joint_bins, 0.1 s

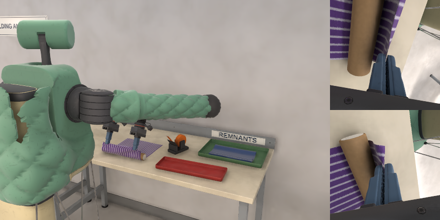R joints 82 35 -104 112 -78 82 -18, 574 -62 75, -43 -1 -90, -90 -2 43, 2. L joints 92 41 -116 115 106 -74 -22, 568 140 75, -44 -1 -90, -90 -2 44, 2. Torso joints 727. Base. Camera -793 -1036 799, 84 47 -28, 49 -87 -1

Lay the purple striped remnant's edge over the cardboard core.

127 125 129 119 140 135 121 0 127 125 128 119 141 121 120 12 126 128 128 128
